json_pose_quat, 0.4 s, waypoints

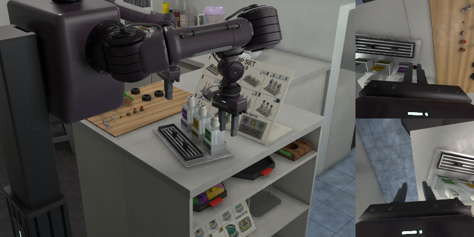R 490 -156 159, 0 0 -100, 4 100 0, 40. L 550 214 151, 0 1 -100, 28 96 0, 10. Base. Camera -432 -965 783, 59 68 -43, 75 -66 -1
{"right": {"position": [0.490, -0.156, 0.159], "rotation": [0.001, 0.020, 1.000, -0.001], "gripper": 0.040}, "left": {"position": [0.550, 0.214, 0.151], "rotation": [0.002, -0.142, -0.990, -0.003], "gripper": 0.010}, "base": [0.000, 0.000, 0.000]}

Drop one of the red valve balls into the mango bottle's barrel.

{"right": {"position": [0.491, -0.157, 0.159]}, "left": {"position": [0.574, 0.109, 0.180], "rotation": [-0.001, -0.146, -0.989, 0.000], "gripper": 0.000}}
